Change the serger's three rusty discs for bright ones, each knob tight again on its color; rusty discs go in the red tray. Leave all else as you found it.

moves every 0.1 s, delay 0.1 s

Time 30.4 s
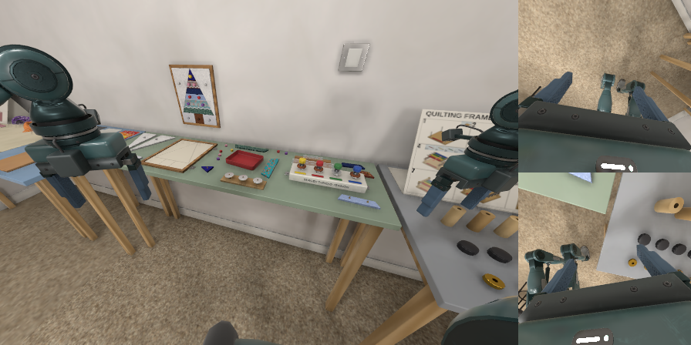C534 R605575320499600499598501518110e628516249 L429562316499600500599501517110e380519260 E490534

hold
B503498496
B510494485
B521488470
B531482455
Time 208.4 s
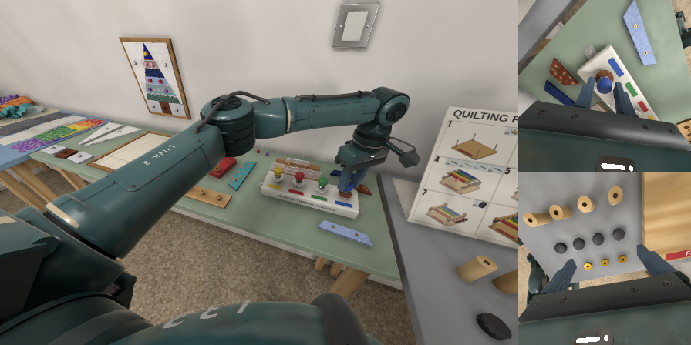C540 R636573255499600500594501465110e620514182 L562586337500600500403500477035e489535322 E521540

L500500500500549500481e501500500
L500500500500510500500
L500500500500468500500
L500500500500448500500e500499500
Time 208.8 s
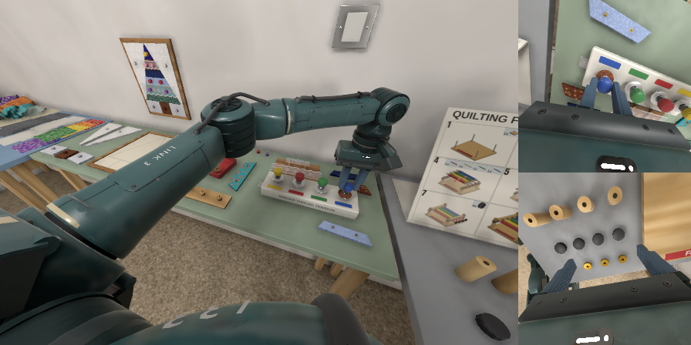C540 R637574255499600500594501465110e620514182 L562587337499600500401499514026e489536322 E521540

L500500500500444500500
L500500500500444500500e500497500
L500500500500443500500
L500500500500443501500
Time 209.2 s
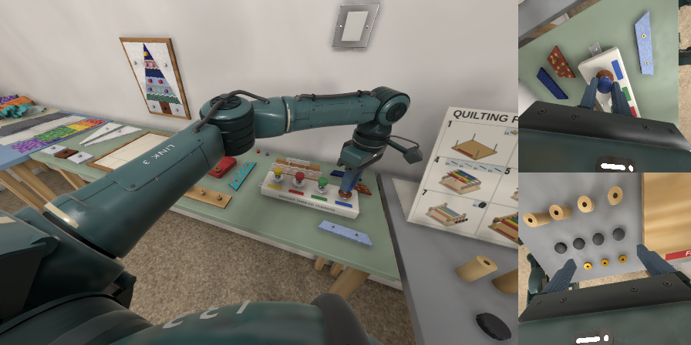C540 R636573255499600500594501465110e620514182 L562586337500600500422500437025e488535322 E521540

L500500500500443501500e501495498
L500500500500443500500
L500500500500443500500
L500500500500443500500
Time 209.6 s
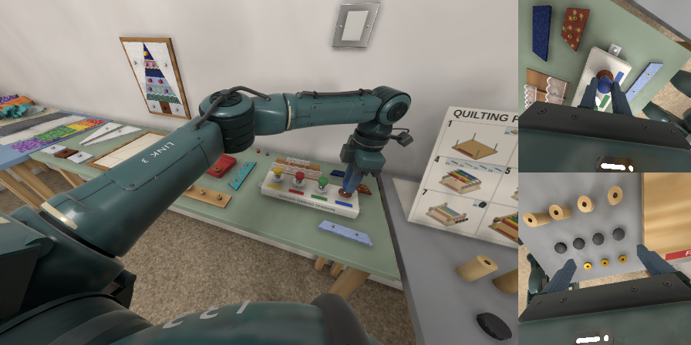C540 R636573255499600500594501465110e620514182 L562586337500600501495501400025e488533321 E521540

L500500501500444500500e500495499
L500500501500444500500
L500500501500443500500
L500500501500442500500
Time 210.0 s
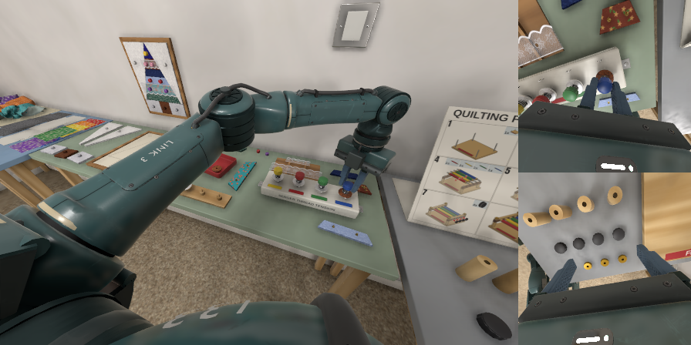C540 R636573255499600500594501465110e620514182 L562586337500600501570501429025e489532321 E521540

L500500501500443500500e500495499
L500500501500444500500
L500500501500443500500
L500500501500443500500
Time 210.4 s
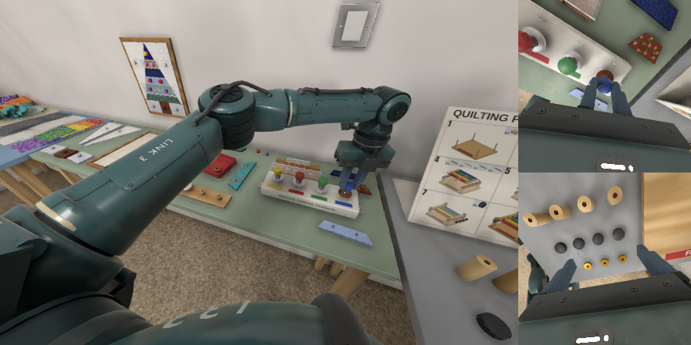C540 R637573255499600500594501465110e620514182 L562586337500600501600500504025e489531321 E521540

L500499501500443500500e500495499
L500499500500443500500
L500498500500444500500
L499499500500444500500e501494499
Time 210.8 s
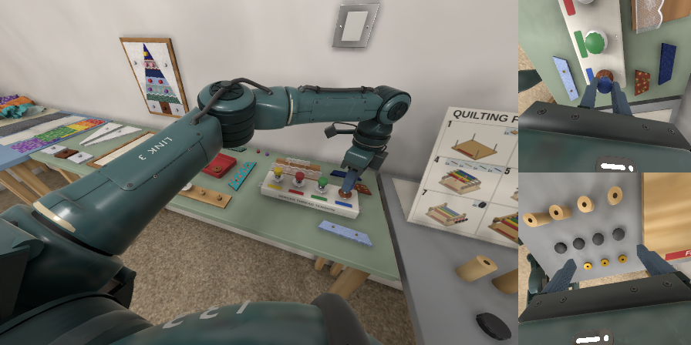C540 R637573255499600500594501465110e620514182 L562586337500600501564500577025e489530321 E521540

L500498500500447501500
L500498500500467501500
L500499500500487500500
hold
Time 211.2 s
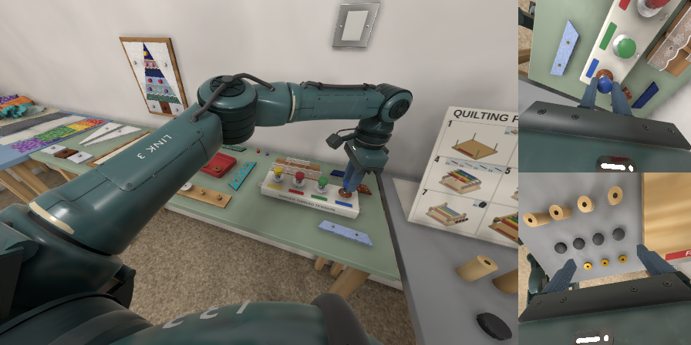C540 R636573255499600500594501465110e620514182 L562585337499600500508500600025e489528320 E521540

hold
L500500500500515500500
L500499500500530500500
L500499500500535500500e500500500
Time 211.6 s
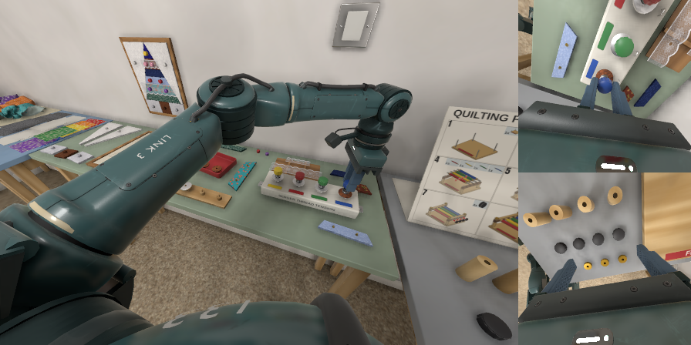C540 R636573255499600500594501465110e620514182 L562585337500600500522500598025e489528320 E521540

L500499500500535500500
L500499500500535500500
L500499500500535500500
L500499500500535500500
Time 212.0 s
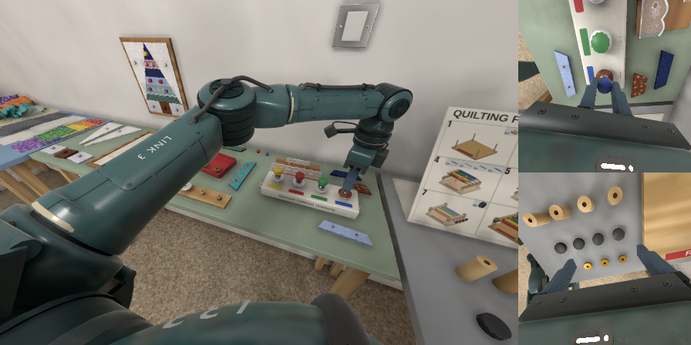C540 R637573255499600500594501465110e620514182 L562584337499600500568500574025e489529320 E521540

L500499500500534500500e500500500
L500499500500528500500
L499499499500522500500
L494499497500518500500
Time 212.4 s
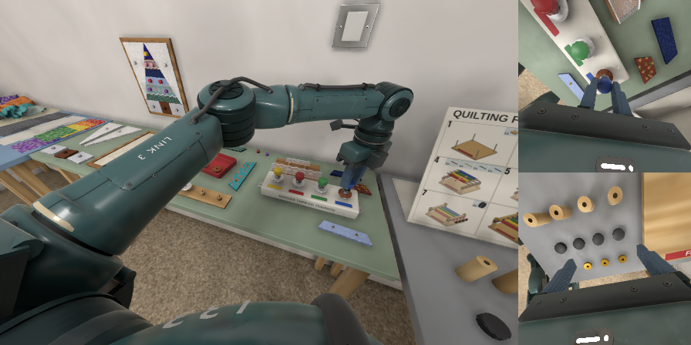C540 R636573255499600500594501465110e620514182 L562584337499600501593500536025e489530321 E521540

L488498495500517500500
L484499494500518500500
L484502493500518500500
L486506493499518500500e484499507
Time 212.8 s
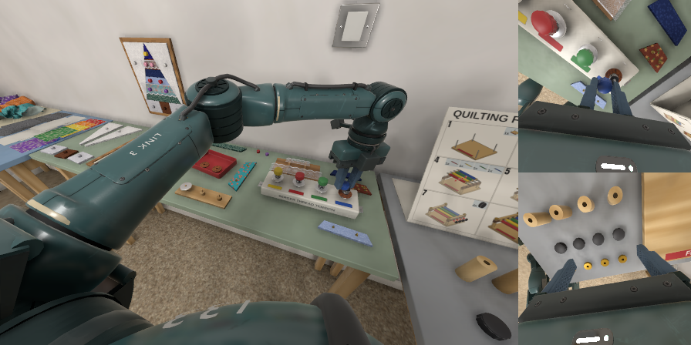C540 R636574255499600500594501465110e620514182 L557584335500600501599500510025e484529323 E521540

L487509494499517500500
L490512496500517500500
L493515497500517500500
L497518498500518500500
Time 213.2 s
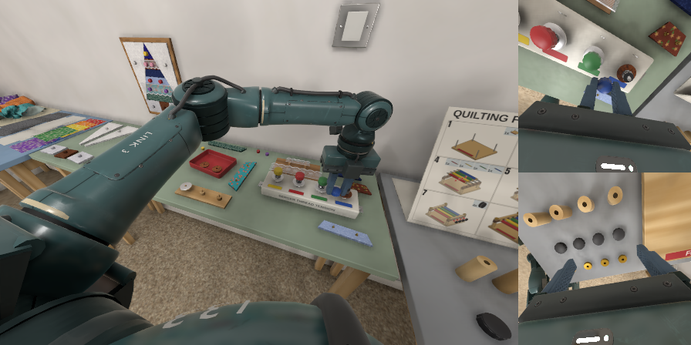C540 R636573255499600500594501465110e620514182 L552588333500600501599500484025e477530326 E521540

L499519500500517500500
L500514500500510501500
L500507500500503500510
L500503500500500500509
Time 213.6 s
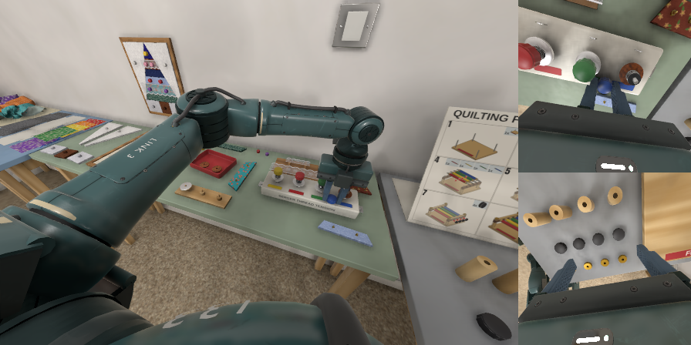C540 R636573255499600500594501465110e620514182 L551595333499600501594501465026e477534327 E521540

L500501500500500500500
hold
hold
hold
L500497500
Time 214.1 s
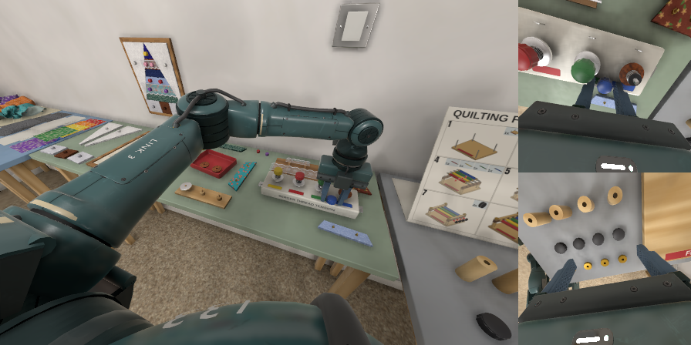C540 R636573255499600500594501465110e620514182 L551595333499600501594501465034e477535327 E521540

L500494500
L500490500
L501486501500500500493
L507478504
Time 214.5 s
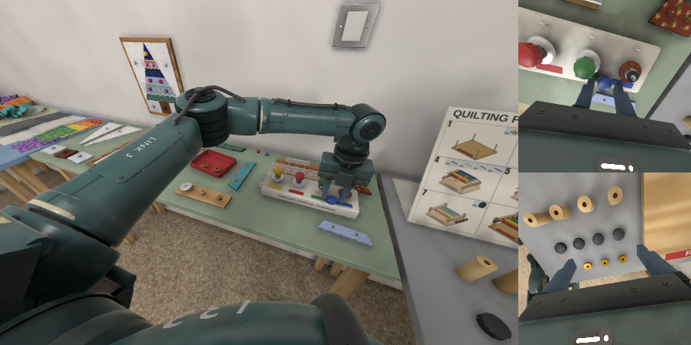C540 R636573255499600500594501465110e620514182 L551592333499600500594501465034e477534327 E521540

L515474507
L523484510e526493487
L527500511
L518512508
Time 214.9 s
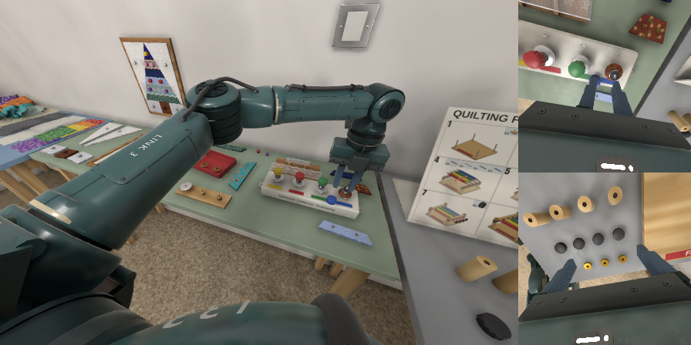C540 R637573255499600500594501465110e620514182 L559584336499600500594501465027e483530324 E521540

L506517503
L500514501
L500508500
hold
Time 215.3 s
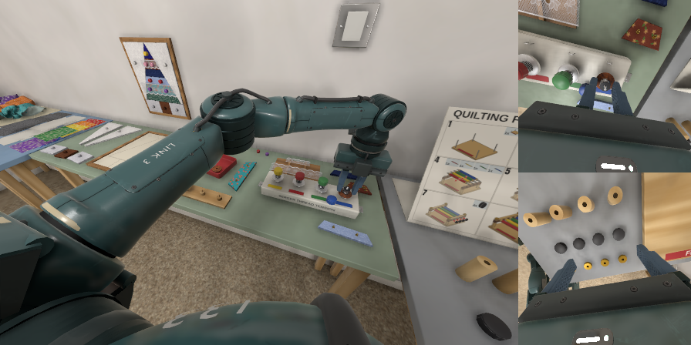C540 R636573255499600500594501465110e620514182 L562590337499600500594501465027e489534321 E521540

L500501500
L500500500500500500481
hold
hold
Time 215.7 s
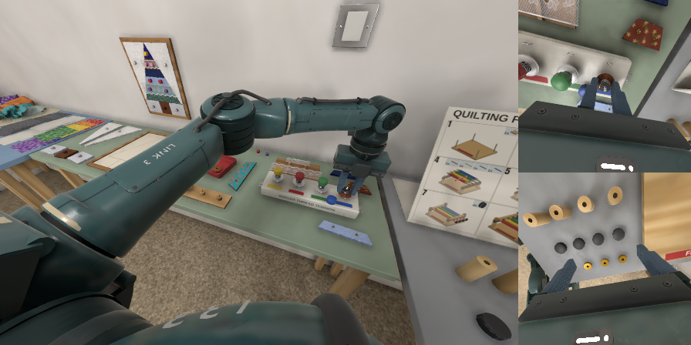C540 R636573255499600500594501465110e620514182 L562590337499600501594501465020e489534322 E521540

hold
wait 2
L500496500
L500492500
L500485500
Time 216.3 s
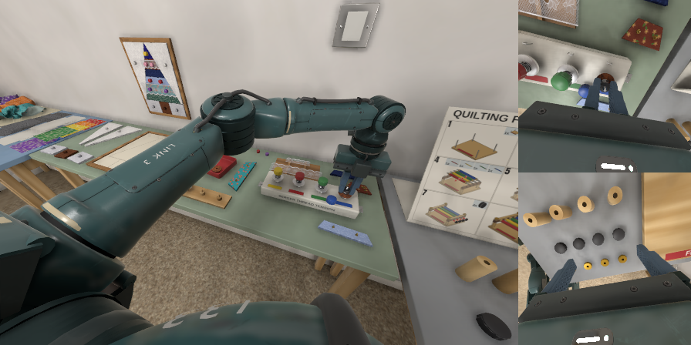C540 R636573255499600500594501465110e620514182 L562590337499600500594501465017e489534321 E521540

L499481502
L494487512
L488498523
L487511525
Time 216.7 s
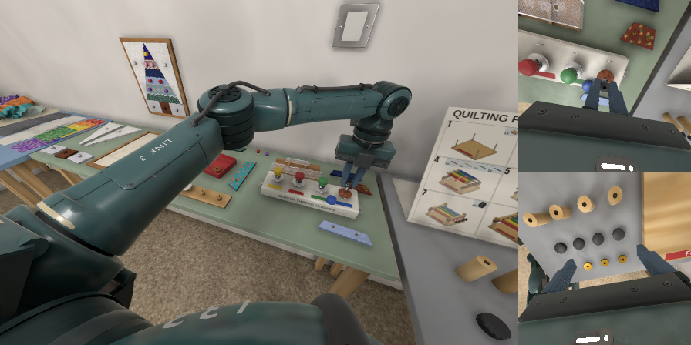C540 R636573255499600500594501465110e620514182 L561584339499600501594501465017e488532321 E521540

L491521519
L495524510e498510503
L498522503e499508502
L500514500e500506501
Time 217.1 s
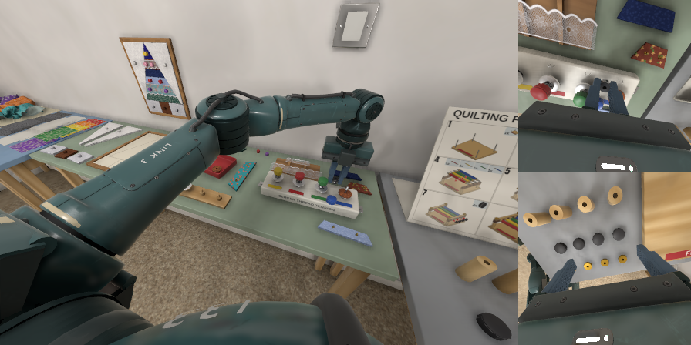C540 R636573255499600500594501465110e620514182 L557591347499600500594501465017e486535323 E521540

L500507500500500500511e500502500
L500503500
hold
hold
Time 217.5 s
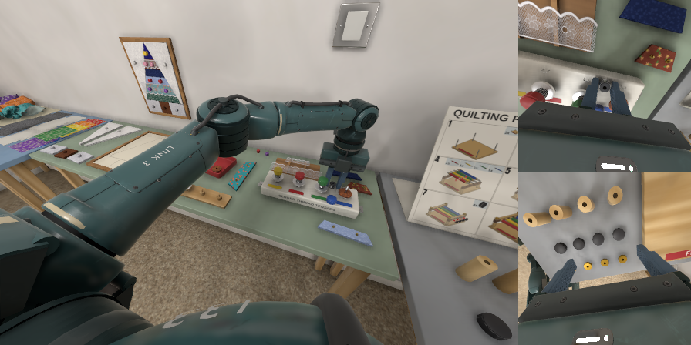C540 R636573255499600500594501465110e620514182 L557595347499600500594501465027e486537323 E521540

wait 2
L500497500
L500494500
L500490500
L500486500500500500519
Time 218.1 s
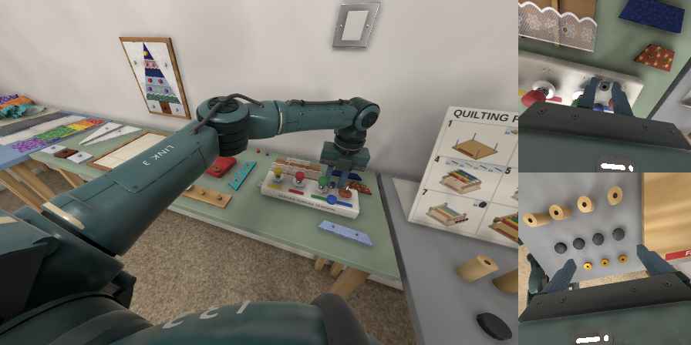C540 R636573255499600500594501465110e620514182 L557593347499600500594501465028e486536323 E521540

L501478499
L502473497
L506476488
L510483480
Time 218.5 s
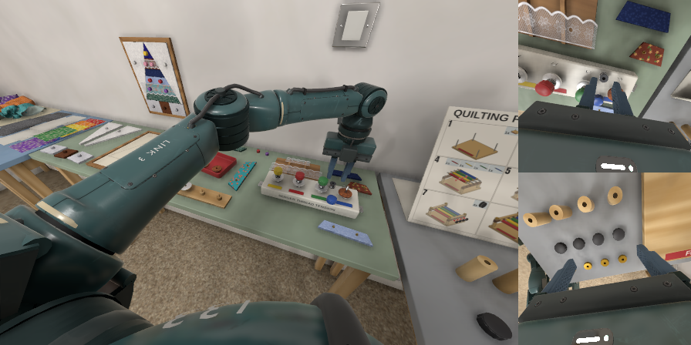C540 R636573255499600500594501465110e620514182 L557585347499600500594501465028e486532323 E521540

L511502477
L510519480
L506527488
L502524496e500509501
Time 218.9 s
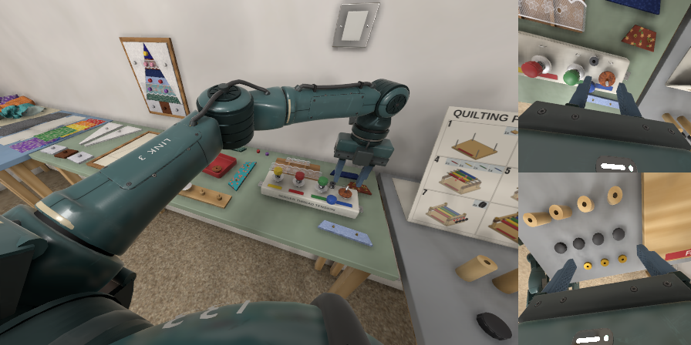C540 R636573255499600500594501465110e620514182 L562585338499600500594501465047e488532321 E521540

L500516500
L500509500
hold
hold
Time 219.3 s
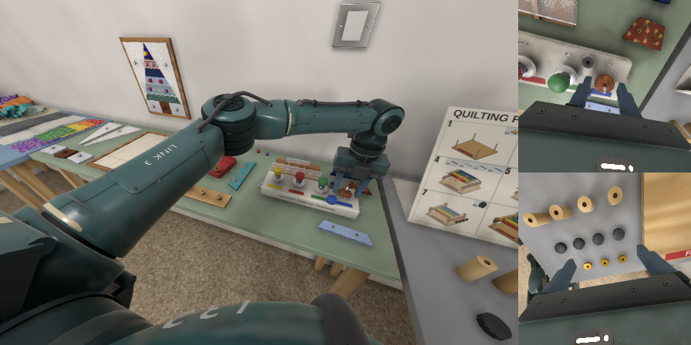C540 R637573255499600500594501465110e620514182 L562592337499600500594501465047e489535321 E521540

L500500500500500500479
hold
hold
hold
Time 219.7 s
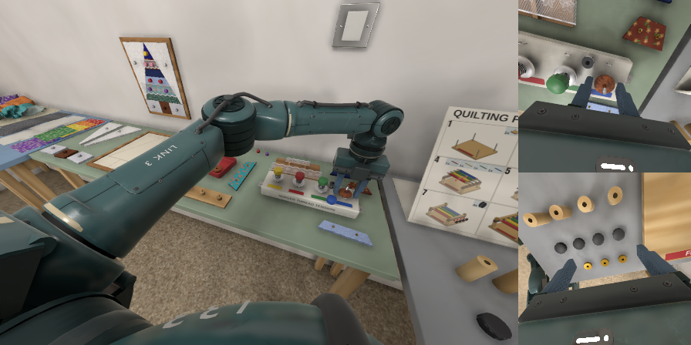C540 R636573255499600500594501465110e620514182 L562593337499600500594501465038e489535322 E521540

hold
hold
L500495500
L500489500500501500500
L500481500500502500500
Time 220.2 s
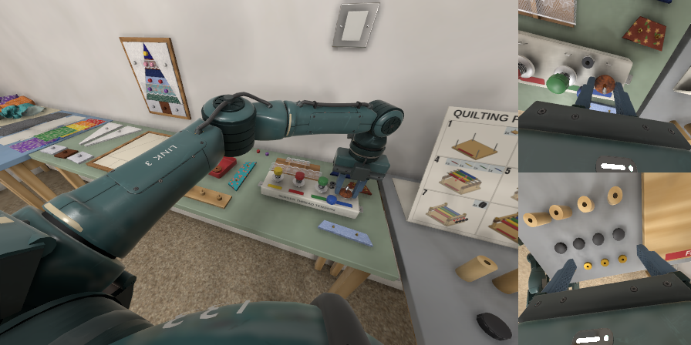C540 R636573255499600500594501465110e620514182 L562592337499600500594501465035e489535321 E521540

L497477502500502500500
L483479509
L466485518501501500500e466488515
L456491523500502500500e456491517
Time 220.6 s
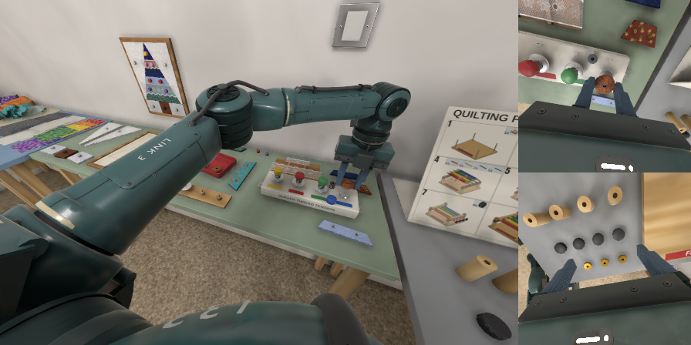C540 R636573255499600500594501465110e620514182 L559583338499600501593501463035e486531322 E521540

L454496523500502500500e456497516
L454499523500502500500e457499513
L454500524500502500500e459500510
L454500524e461500507
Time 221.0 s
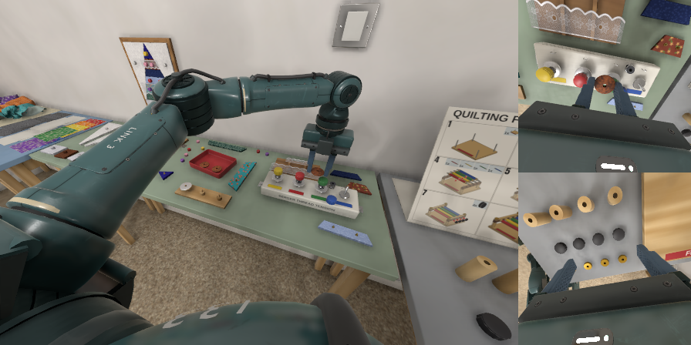C540 R636573255499600500594501465110e620514182 L540581348500600501592500460035e467529329 E521540

L454501524500502501500e461501504
L454501523e462502502
L454502523500502500500e464503501
L454502524e465503499
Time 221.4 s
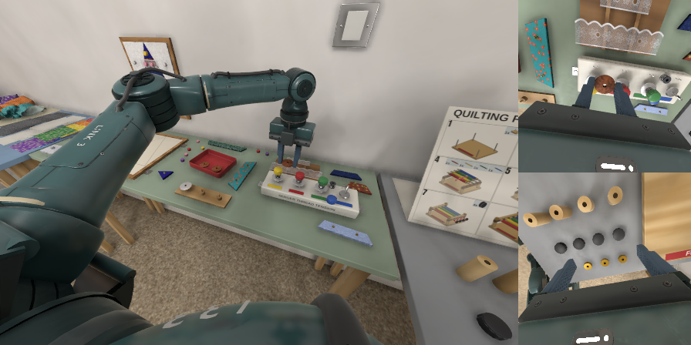C540 R636573255499600500594501465110e620514182 L520581359500600501591501458035e450529331 E521540

L453503524500501501500e466505497
L454504523500502501500e470503496
L455504523
L454504524500502500500
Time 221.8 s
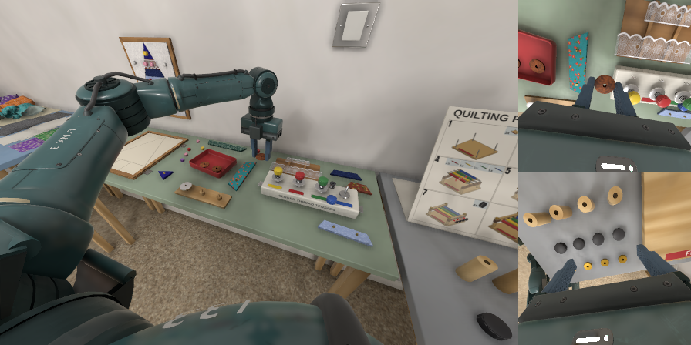C540 R636573255499600500594501465110e620514182 L500582369500600501590501456035e435531330 E521540

L454506524
L455507524500501500500
L455508524500502501500
L455509523e484504494
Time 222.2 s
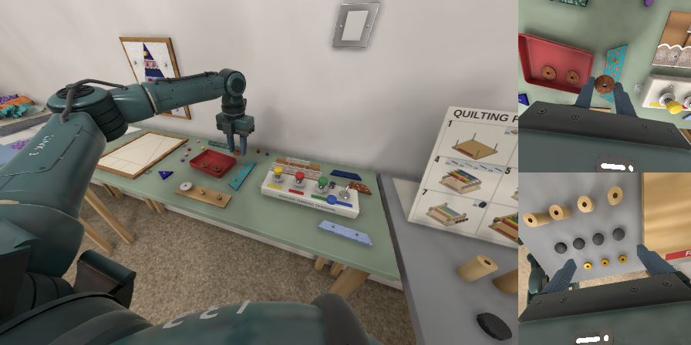C540 R636573255499600500594501465110e620514182 L480585379500600500589500454035e425534328 E521540

L456512522501501500500e486504496
L466514517501502500500e490506497
L476516512e494508498
L488513507e498504499
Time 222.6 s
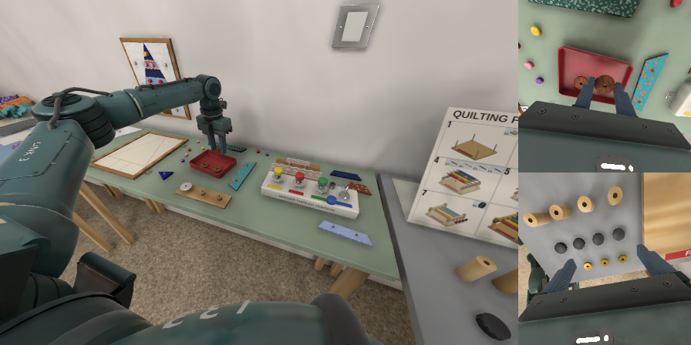C540 R637574255499600500594501465110e620514182 L463590388500600501587500451035e419536326 E521540

L496509502e500504501
Le500501500
hold
hold
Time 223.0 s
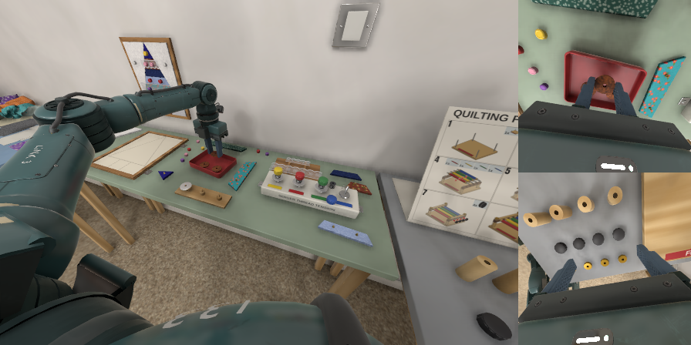C540 R636573255499600500594501465110e620514182 L460594389499600501587501451035e418538326 E521540

L500500500
L500501500
L500505500
L500510500
L500516500
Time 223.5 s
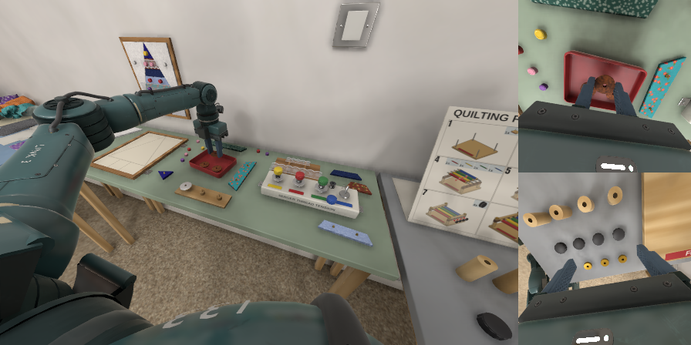C540 R636573255499600500594501465110e620514182 L460595390499600501587501451035e418538326 E521540

L500520500
L500516500
L500509500500500500510
L500503500500500500507
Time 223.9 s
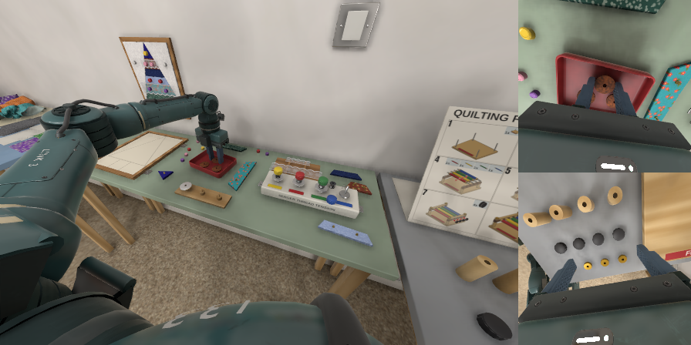C540 R636573255499600500594501465110e620514182 L460602389499600501587501451035e418541326 E521540

hold
hold
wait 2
L500496500500499500500
L500491500500498500500
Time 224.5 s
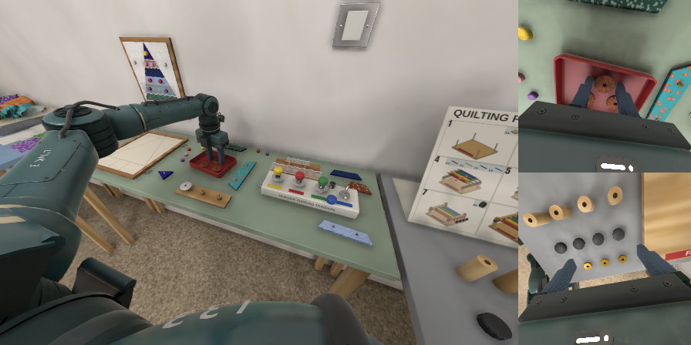C540 R636573255499600500594501465110e620514182 L460603390499600501587501451042e419541326 E521540

L501484500500497500500
L500480498500497500504
L495479487500498500500
L488483475500498500500
